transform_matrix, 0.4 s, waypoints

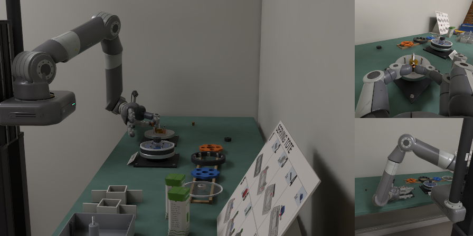R 444 273 69, 67 -72 -17, -73 -68 0, 4, tips 0 -16 158, 30 105 172, 0 11 160, -30 99 175. Base. Camera 640 -1629 519, -5 97 -22, 100 5 0
matrix: 0.116 -0.730 0.674 0.444 -0.120 -0.684 -0.720 0.273 0.986 0.003 -0.167 0.069; gripper: 0.004; thumb: 0.000 -0.016 0.158; index: 0.030 0.105 0.172; middle: 0.000 0.011 0.160; ring: -0.030 0.099 0.175
base: 0.000 0.000 0.000

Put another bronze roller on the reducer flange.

matrix: 0.117 -0.728 0.675 0.444 -0.121 -0.685 -0.718 0.273 0.986 0.003 -0.169 0.065; gripper: 0.000; thumb: 0.000 -0.013 0.156; index: 0.030 0.109 0.169; middle: 0.000 0.005 0.157
